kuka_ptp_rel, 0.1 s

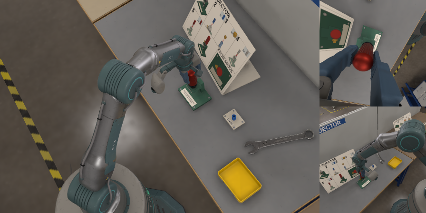R joints -40 41 94 1 44 -65, 482 386 173, 0 1 -100, -97 -25 0, 39. Torso joints 254. Base. Camera 347 -415 1680, -1 43 -90, 94 -31 -16

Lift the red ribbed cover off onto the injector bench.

PTP_REL {A1 0.43, A2 0.07, A3 -0.13, A4 0.19, A5 0.27, A6 -12.39}
GRIP(29.1)
